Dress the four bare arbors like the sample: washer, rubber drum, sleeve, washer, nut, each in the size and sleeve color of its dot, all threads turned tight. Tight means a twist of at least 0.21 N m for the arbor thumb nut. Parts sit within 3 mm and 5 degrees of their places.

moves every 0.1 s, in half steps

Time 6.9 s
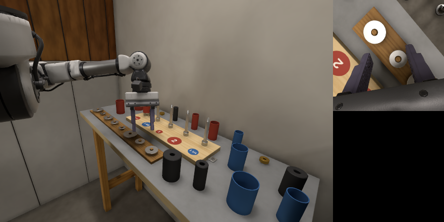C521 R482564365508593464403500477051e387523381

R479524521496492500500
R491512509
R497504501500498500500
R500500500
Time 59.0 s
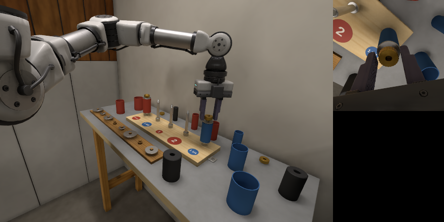C521 R538551366500600501599500517036e450485388

R500500500500400500500
R500498500500438500500
R500500500500476500500
R500502500500496500500
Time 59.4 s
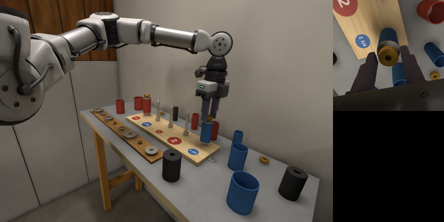C521 R538551366499600501579500561036e451483387

R500500500500500500486
hold
hold
hold
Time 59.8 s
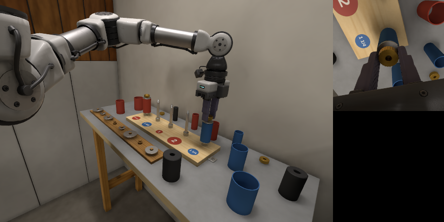C521 R538551366499600501579500561026e451483387

hold
hold
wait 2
R500500500500544500500
R500500500500588500500
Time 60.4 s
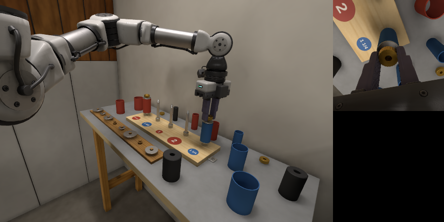C521 R538551366499600501586500551026e451484387

R500500500500606500500e498536513
R500500500500606500500
R500500500500606500500
R500500500500606500500
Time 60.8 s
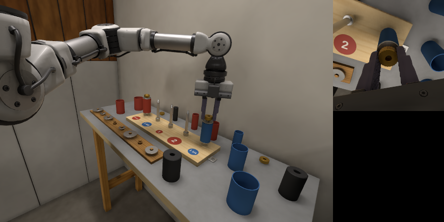C521 R538551366500600501594500467026e450490389

R500500500499606502500
R500500500501606503500
R500500500502608501500
R500500500500608500500
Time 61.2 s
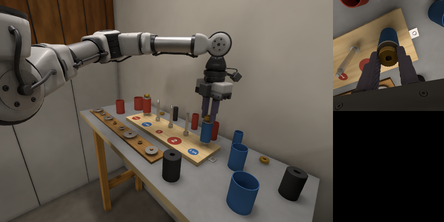C521 R538551366500600501543501410026e451494390

R500500500500606500500
R500500500500606500500
R500500500500606500500
R500500500500606500500
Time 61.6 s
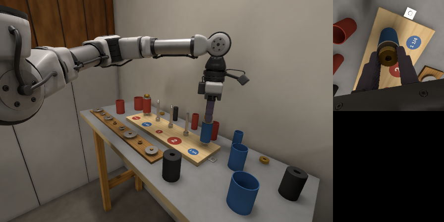C521 R538551366500600500467500406026e451498391

R501500498501608503500e505522503
R501500498501608503500
R501500498500606500500
R501502498500606500500
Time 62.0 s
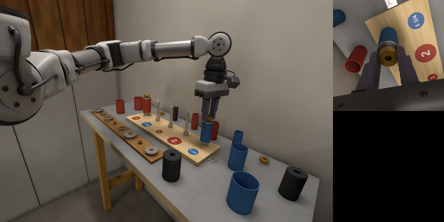C521 R538551366500600501410500456026e452502391

R501502498499606502500
R501502498499608502500
R499502497499608502500
R498502499499606502500
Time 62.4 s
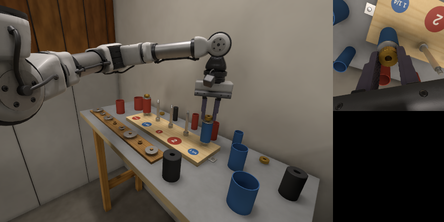C521 R538551366500600501406500533026e452504391

R498502499501606503500
R498502499501606503500
R498502499501608503500e504514500
R498502499501608503500
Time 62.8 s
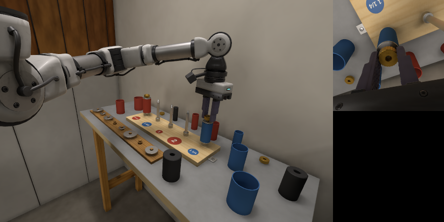C521 R538551366500600501457499590026e452507392

R498502499501606503500
R498502499499598502510
R498502499500564500500
hold
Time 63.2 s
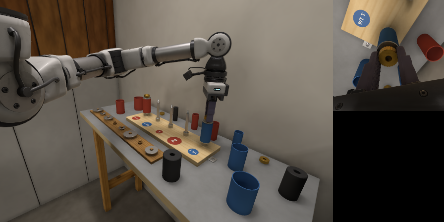C521 R538551366500600501512499599026e453508392

hold
hold
hold
hold
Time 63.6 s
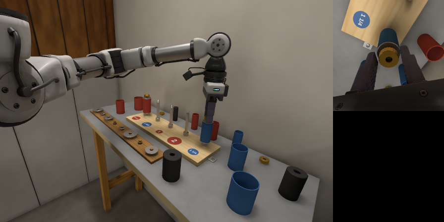C521 R538551366500600501512499599036e452509392

hold
R500498500500494500500
R500500500500458500500
R500500500500416500500
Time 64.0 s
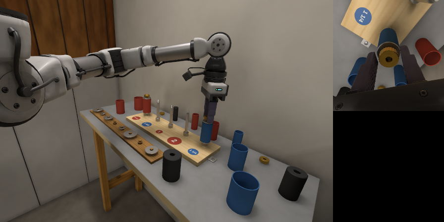C521 R538551366500600501492499600036e452508392

R500500500500396500500e503494499
R500500500500394500500
R500500500500394500500
R500500500500394500500
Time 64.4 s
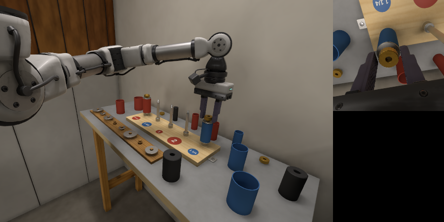C521 R538551366499600501424498565036e453506392

R500500500498392499500
R500500500499392497500
R500500500501394498500
R500500500500394500500e500496500
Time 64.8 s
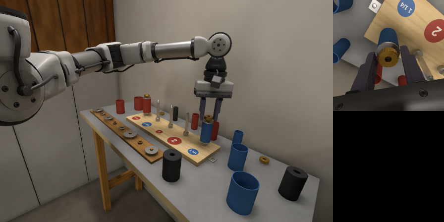C521 R538551366499600501400499492036e452503391

R500500500500394500500
R500500500500394500500
R500500500501394498500
R500500500499392497500
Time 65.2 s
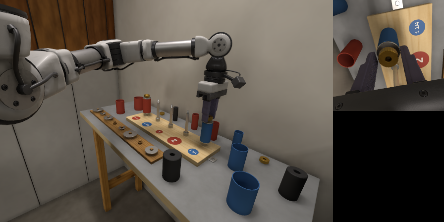C521 R538551366499600501435500424036e452501391

R500500500498392499500
R500500500500394500500
R500500500501394498500
R500500500501394498500
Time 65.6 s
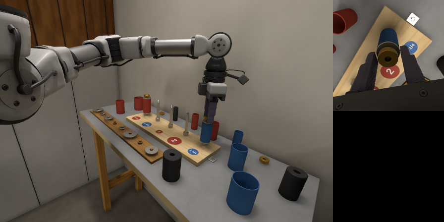C521 R538551366500600501508501400036e451498391

R500500500500394500500
R500500500498394499500
R500500500499392497500
R500498500501392498500
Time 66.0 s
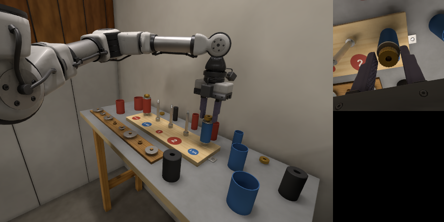C521 R538551366500600501577500436036e450493390

R500500500500394500500e500484496
R501500498500394500500
R500500500500394500500
R500500500500394500500
